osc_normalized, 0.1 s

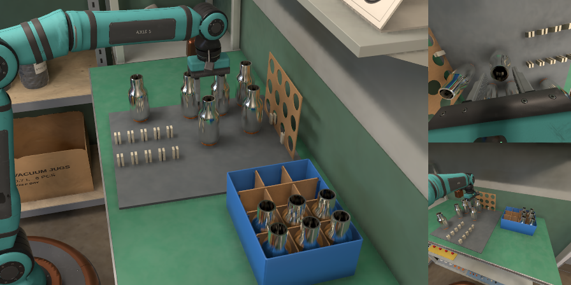R 691 155 176, 0 0 -100, -100 -1 0, 54. Base. Camera 389 -1082 937, 20 78 -59, 97 -25 0

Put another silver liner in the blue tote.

[0.000, 0.000, -0.019, 0.000, 0.000, 0.000, 0.02, 0.000, 0.000, 0.000]
